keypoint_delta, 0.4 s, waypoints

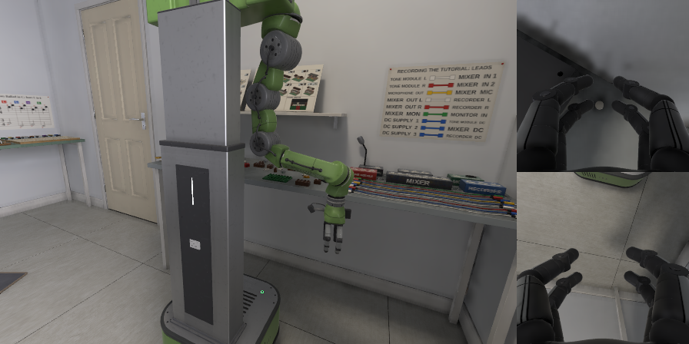R 269 447 764, 0 100 0, 23 0 97, 60, tips 18 -38 147, 18 38 147, -18 38 147, -18 -38 147. L -182 267 1735, -4 75 66, 100 0 6, 25, tips 18 20 146, 18 -20 147, -18 -20 147, -18 21 146. Base. Camera 1107, 1 24 97, 100 -2 0

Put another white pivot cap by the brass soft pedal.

R500500500499500496501500504t500500500i500500500m500500500r500500500 L493526513506517480497517480t500500500i500499500m500500500r500500500 B500500500
